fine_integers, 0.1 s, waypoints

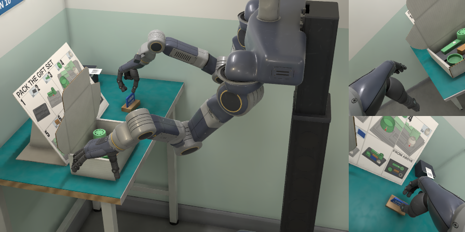R 568 -256 89, 2 8 -100, 98 -18 1, 24, tips 15 27 124, 24 66 126, 6 66 125, -10 40 66, -22 39 59. L 472 331 143, 17 -1 -99, -98 3 -17, 96, tips 15 12 123, 21 -106 124, 4 -106 125, -13 -107 122, -28 -104 102. Base. Camera -47 1458 1057, 21 -83 -52, -97 -23 -3
56836,-25565,8862,-23778,-19746,-1072,2433,1516,2711,12419,2362,6647,12555,622,6642,12544,-1012,4009,6584,-2169,3894,5943,47170,33107,14297,-21039,21632,-1905,9600,1506,1202,12308,2109,-10568,12423,401,-10622,12529,-1253,-10688,12155,-2813,-10438,10221,0,0,0

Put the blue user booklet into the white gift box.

57031,-25519,6662,-23784,-19761,-1042,1388,1516,3205,12418,2362,6062,12554,621,6150,12541,-1016,4018,6619,-2142,3920,5880,47196,33162,14259,-20962,21706,-1894,9600,1505,1201,12308,2110,-10567,12423,401,-10621,12529,-1254,-10688,12155,-2815,-10438,10222,-26,44,1
